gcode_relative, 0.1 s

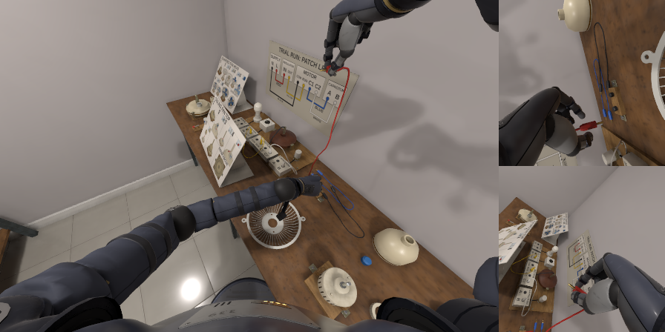R 508 -171 586, 27 -11 -96, 95 19 25, 0, tips 18 37 124, 18 59 127, 7 45 63, -10 43 56, -22 42 51. L 514 -234 148, 78 -17 -60, 25 97 6, 14, tips 14 -26 124, 15 -68 125, 7 -44 74, -10 -40 66, -21 -39 60. Base. Head 0 50. Camera 128 -1 715, 64 0 -77, 0 -100 0

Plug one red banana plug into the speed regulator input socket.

T2 G91 G1 X1.1 Y0.5 Z0.4
